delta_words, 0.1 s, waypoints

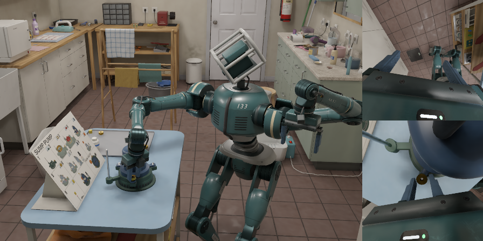R -204 843 1395, -14 98 15, 72 0 69, 33. L 424 605 1215, 0 100 0, -80 0 59, 110. Base. Camera 924, 0 39 92, 100 0 0

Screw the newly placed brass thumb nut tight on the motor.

R left 1 ccw 1 L right 0 tipaway 0 B500500500
